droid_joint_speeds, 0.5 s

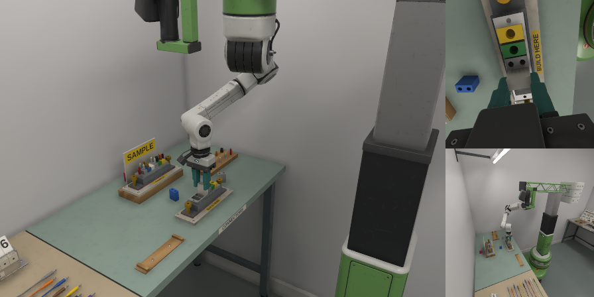R joints 75 74 -134 123 -131 66 -25, 540 -53 895, 0 0 -100, -100 2 0, 33. Torso joints 605. Base. Camera -170 939 1614, 48 -77 -43, -85 -53 -1

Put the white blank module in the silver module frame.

[-0.01, -0.03, -0.03, -0.06, -0.03, -0.03, -0.01, 0.69, 0.000, 0.000, 0.000, 0.000]
